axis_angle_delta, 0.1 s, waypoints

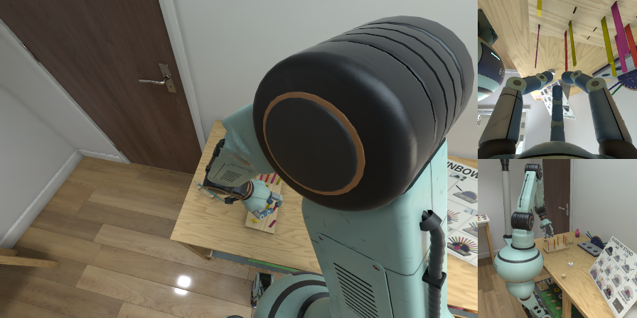R 266 163 153, 13 -59 -80, 93 -21 30, 17, tips 0 -16 147, 14 8 147, -14 8 147. Base. Head 12 57. Camera 37 225 756, 53 11 -84, 21 -98 0

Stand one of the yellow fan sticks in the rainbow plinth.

position: 2.6 -0.1 -1.6; rotation: 0.01 0.24 -0.97 12.0; thumb: 0.0 0.0 0.0; index: 0.0 0.0 0.0; middle: 0.0 0.0 0.0
base: 0.0 0.0 0.0
head: -0.1 -0.1
